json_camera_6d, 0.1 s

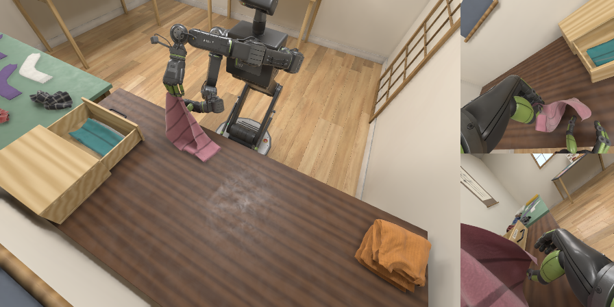R -284 -208 1060, -79 59 -15, -59 -68 43, 50, tips 15 14 124, 21 79 125, 4 79 125, -12 79 121, -28 82 110. L -239 -255 872, -5 56 83, 25 -80 55, 0, tips 14 -41 121, 21 -48 125, 4 -44 124, -13 -46 122, -27 -48 109. Base. Camera 886, 5 -56 -83
{"right": {"position": [-0.284, -0.208, 1.060], "rotation": [-0.151, -0.428, -0.891, -0.594, -0.681, 0.428], "gripper": 0.050, "thumb": [0.015, 0.014, 0.124], "index": [0.021, 0.079, 0.125], "middle": [0.004, 0.079, 0.125], "ring": [-0.012, 0.079, 0.121], "little": [-0.028, 0.082, 0.110]}, "left": {"position": [-0.239, -0.255, 0.872], "rotation": [-0.966, -0.236, 0.106, 0.255, -0.797, 0.548], "gripper": 0.000, "thumb": [0.014, -0.041, 0.121], "index": [0.021, -0.048, 0.125], "middle": [0.004, -0.044, 0.124], "ring": [-0.013, -0.046, 0.122], "little": [-0.027, -0.048, 0.109]}, "base": [0.000, 0.000, 0.000]}

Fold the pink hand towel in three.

{"right": {"position": [-0.298, -0.201, 1.053], "rotation": [-0.155, -0.432, -0.889, -0.577, -0.691, 0.436], "gripper": 0.050, "thumb": [0.015, 0.014, 0.124], "index": [0.021, 0.079, 0.125], "middle": [0.004, 0.079, 0.125], "ring": [-0.012, 0.079, 0.121], "little": [-0.028, 0.082, 0.110]}, "left": {"position": [-0.239, -0.255, 0.872], "rotation": [-0.966, -0.235, 0.105, 0.254, -0.797, 0.548], "gripper": 0.000, "thumb": [0.020, -0.071, 0.104], "index": [0.018, -0.025, 0.112], "middle": [0.005, -0.035, 0.118], "ring": [-0.013, -0.047, 0.122], "little": [-0.027, -0.049, 0.109]}, "base": [0.000, 0.000, 0.000]}
